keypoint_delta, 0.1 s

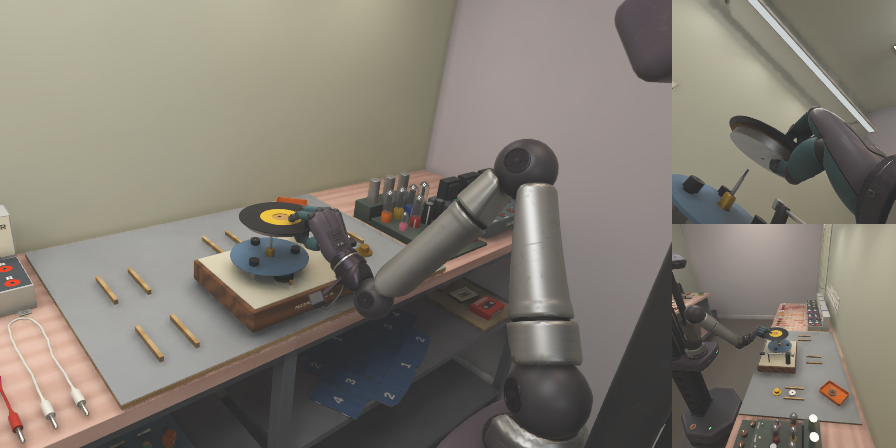R -41 424 944, -64 15 75, -19 -98 4, 10, tips 17 22 124, 18 47 123, 6 45 63, -10 43 56, -22 42 51. Base. Camera 637, 4 41 91, 99 -11 0

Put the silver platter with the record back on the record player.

R484514507497488501501508500t501535487i503484492m500499501r500499499l500500500
